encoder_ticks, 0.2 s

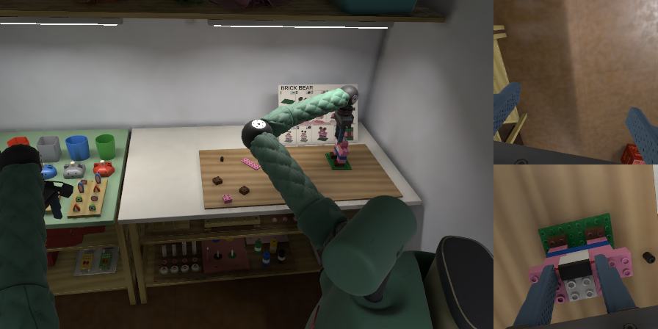R joints 103 47 77 88 -99 -94 28, 81 -1037 149, 0 1 -100, 27 -96 -1, 40. L joints 113 15 -93 72 110 -99 57, 865 -52 326, 0 0 -100, 0 100 0, 110. Torso joints 453. Base. Camera 268 564 1071, 12 -81 -58, -98 -18 6
3220,2578,2927,3050,927,981,2369,40,3330,2221,990,2862,3296,918,2701,110,453,0,0,2048

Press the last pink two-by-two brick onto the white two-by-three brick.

3224,2576,2915,3050,924,972,2369,46,3330,2221,990,2862,3296,918,2701,110,453,0,0,2048
